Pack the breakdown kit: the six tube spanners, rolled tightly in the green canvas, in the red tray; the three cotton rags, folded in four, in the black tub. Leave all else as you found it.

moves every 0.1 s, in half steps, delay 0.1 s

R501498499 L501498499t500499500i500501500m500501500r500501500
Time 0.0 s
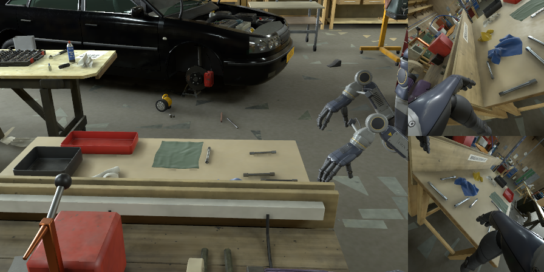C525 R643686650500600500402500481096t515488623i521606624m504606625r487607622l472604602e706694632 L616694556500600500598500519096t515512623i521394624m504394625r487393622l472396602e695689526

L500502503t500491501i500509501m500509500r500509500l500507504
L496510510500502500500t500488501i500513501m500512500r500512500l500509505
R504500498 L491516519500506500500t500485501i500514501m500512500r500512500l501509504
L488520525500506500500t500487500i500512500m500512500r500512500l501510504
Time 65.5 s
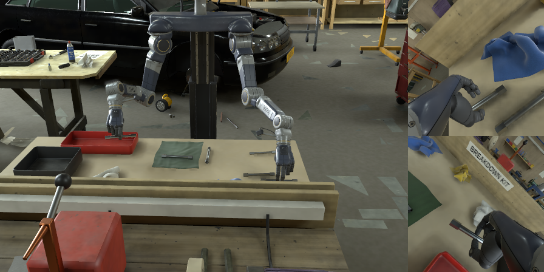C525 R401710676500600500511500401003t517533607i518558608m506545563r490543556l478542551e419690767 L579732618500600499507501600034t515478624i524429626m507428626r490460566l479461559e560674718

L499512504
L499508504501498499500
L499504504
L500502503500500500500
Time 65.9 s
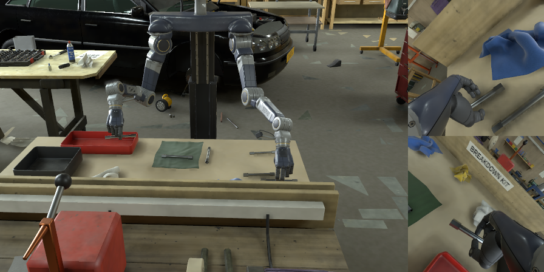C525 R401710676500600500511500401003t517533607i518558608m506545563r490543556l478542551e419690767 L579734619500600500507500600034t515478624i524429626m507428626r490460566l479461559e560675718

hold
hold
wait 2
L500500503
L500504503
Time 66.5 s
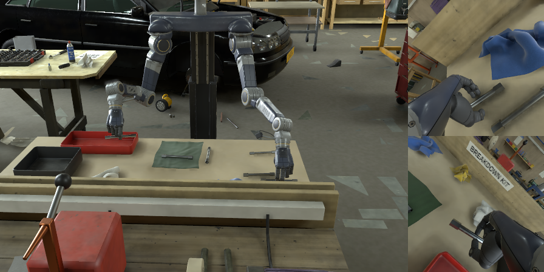C525 R401710676500600500511500401003t517533607i518558608m506545563r490543556l478542551e419690767 L579734619500600500507500600034t515478624i524429626m507428626r490460566l479461559e560674718

hold
L500504503
hold
hold
Li499499500m499500500
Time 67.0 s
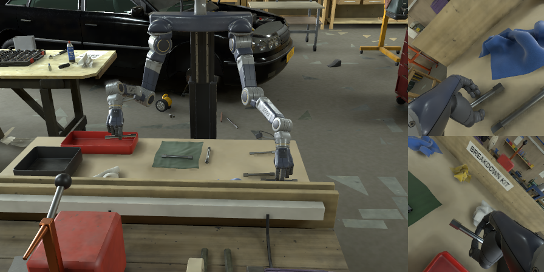C525 R401710676500600500511500401003t517533607i518558608m506545563r490543556l478542551e419690767 L579734618500600500507500600034t515478624i523429625m506429625r490460566l479461559e560674718

hold
Lt500500501
hold
Lt500495500i501504500m500505500
Lt500494500
Lt500494500i500505500m501505500
Lt500494500i500505500m501505500
L500504503t500493499i500505500m500505500
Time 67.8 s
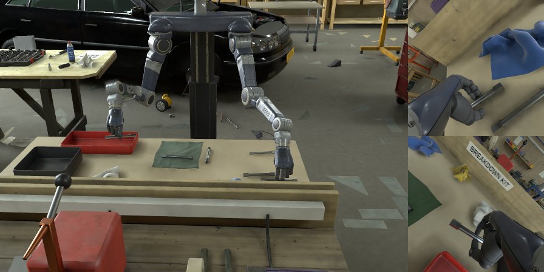C525 R401710676500600500511500401003t517533607i518558608m506545563r490543556l478542551e419690767 L579734619500600500507500600026t515475625i524433625m506434625r490460566l479461559e560674718

Lt500492499i500505500m500506500
L499502501i500505500m500506500
Lt500499500i500505500m500501500
L500502503t500498499i500501499m500502499
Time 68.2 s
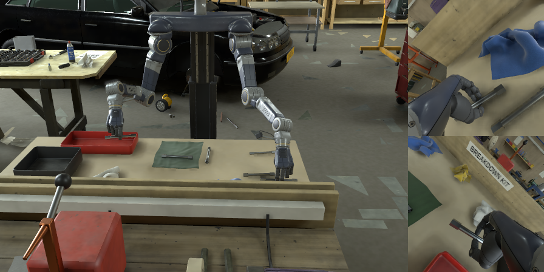C525 R401710676500600500511500401003t517533607i518558608m506545563r490543556l478542551e419690767 L579734618500600500507500600017t515472625i524440626m507439626r490460566l479461559e560674718

Lt501490498i499503499m500504498r500500499l500500499
Lt501484496i499505498m499507497r500500497l500500498
Lt502480494i498508497m499509496l501500497
Lr500500497
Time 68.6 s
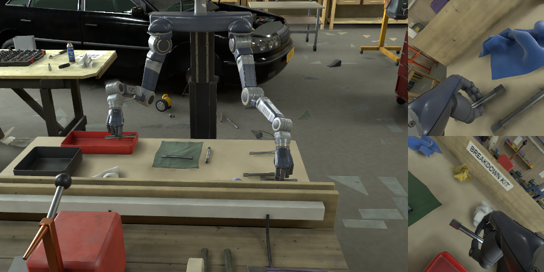C525 R401710676500600500511500401003t517533607i518558608m506545563r490543556l478542551e419690767 L579734619500600500507500600015t515470625i524440625m506440625r490460564l479461557e560674718

Lm500510496r500500497l501499497
Lr500500497
Lr500500497l500500498
Lr500500497l500500498
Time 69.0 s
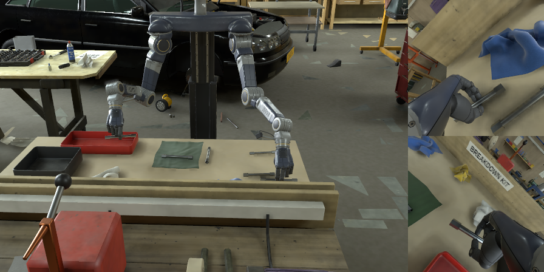C525 R401710676500600500511500401003t517533607i518558608m506545563r490543556l478542551e419690767 L579734619500600500507500600015t515470624i523440625m507440625r490460560l479460554e560674718

hold
hold
L500482503r500499498l500499499
L499460504
L496438504
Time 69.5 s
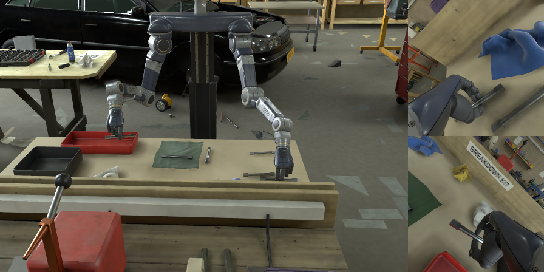C525 R401710676500600500511500401003t517533607i518558608m506545563r490543556l478542551e419690767 L579732619500600500507500600014t516470625i523440625m507440625r490460558l479460552e560675719

L488430510t501481494m499508497r499499499l500499499
L467438521
L448458533
L438478538r500498499
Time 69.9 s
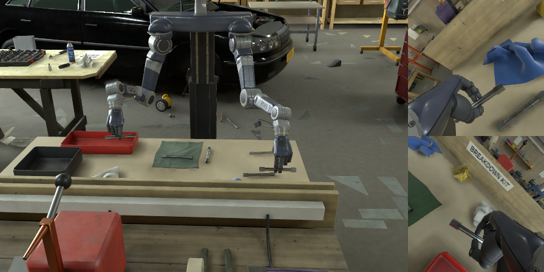C525 R401710676500600500511500401003t517533607i518558608m506545563r490543556l478542551e419690767 L574719622500600500507500600014t515470625i523440625m506440625r490459556l478459551e556679723

L434492539501502501500
L434498542
L435498541
L435498541
